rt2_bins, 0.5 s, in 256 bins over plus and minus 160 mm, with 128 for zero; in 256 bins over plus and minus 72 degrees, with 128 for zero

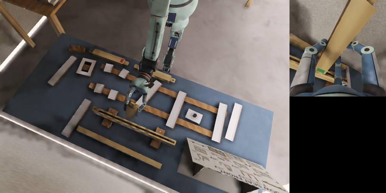R 778 77 251, 100 1 -6, 2 -99 15, 52, tips 0 -40 154, 26 17 147, -26 17 147. Base. Camera 1004 220 1026, -36 -12 -92, -39 92 3

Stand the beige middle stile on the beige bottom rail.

0 145 136 114 142 123 128 188 128 128 128 128 128 128 128 128 128 128 128 128
